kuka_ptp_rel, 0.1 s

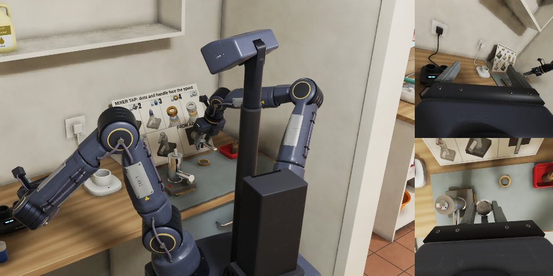R joints 22 26 45 97 130 -52 30, 542 -164 993, 42 10 -90, 18 -98 -3, 37. L joints 67 0 -9 115 78 90 69, 335 448 1091, 93 -36 -7, -31 -86 40, 110. Torso joints 456. Base. Camera -1034 662 1843, 80 -43 -42, -46 -89 4

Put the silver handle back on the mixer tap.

R: PTP_REL {A1 -3.75, A2 1.01, A3 -0.09, A4 -1.68, A5 -0.51, A6 -2.33, A7 2.62}
R: GRIP(0.0)
